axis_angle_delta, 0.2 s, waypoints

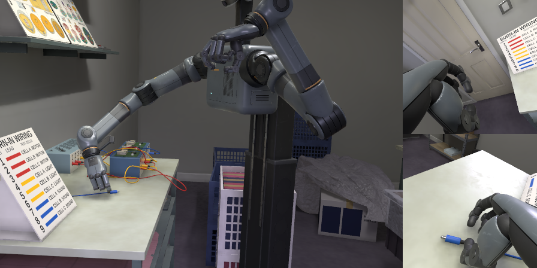R 527 -130 839, -33 1 -94, 24 97 -8, 10, tips 17 28 107, 26 65 109, 6 44 75, -13 40 66. L 393 440 1297, 20 -2 -98, -97 11 -20, 10, tips 18 -28 107, 26 -65 109, 6 -44 75, -13 -40 67. Base. Camera 924 1380 1307, -45 -88 -16, -89 45 4

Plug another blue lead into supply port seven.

right position: -1.4 -0.7 -1.1; rotation: 0.89 -0.46 -0.06 0.5; gripper: 1.1; thumb: 0.0 0.0 0.0; index: 0.0 0.0 0.0; middle: 0.0 0.0 0.0; ring: 0.0 0.0 0.0
left position: 0.0 0.0 0.0; gripper: 1.0; thumb: 0.0 0.0 -0.1; index: 0.0 -0.1 0.0; middle: 0.0 0.0 0.0; ring: 0.0 -0.1 0.0
base: 0.0 0.0 0.0
